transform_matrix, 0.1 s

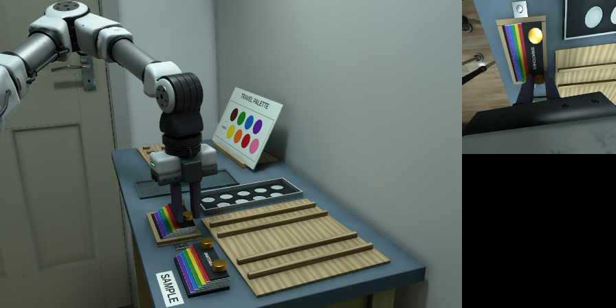R 583 0 44, 1 0 -100, 98 20 1, 22. Base. Camera 460 -749 407, 26 91 -31, 96 -28 -2
matrix: -0.199 0.980 0.005 0.583 0.980 0.199 0.001 0.000 0.000 0.005 -1.000 0.044; gripper: 0.022
base: 0.000 0.000 0.000

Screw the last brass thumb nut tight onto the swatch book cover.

gripper: 0.011
